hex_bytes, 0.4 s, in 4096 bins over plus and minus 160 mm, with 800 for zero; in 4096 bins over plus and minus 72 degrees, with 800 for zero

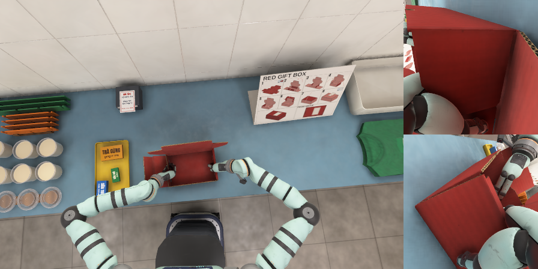R 65 1166 99, -13 95 27, -99 -10 -13, 3, tips 11 37 103, 23 52 104, 3 53 104. L -168 1163 95, -13 74 66, -99 -7 -12, 0, tips 14 -34 104, 19 -43 105, 4 -42 105. Base. Camera 1990, 0 98 21, 100 0 0

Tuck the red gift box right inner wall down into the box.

81880582C8E07BB7FEFFF8008008008008008008008008008028017F7800800800FFF7FF7F57F4800800800800800800800800800
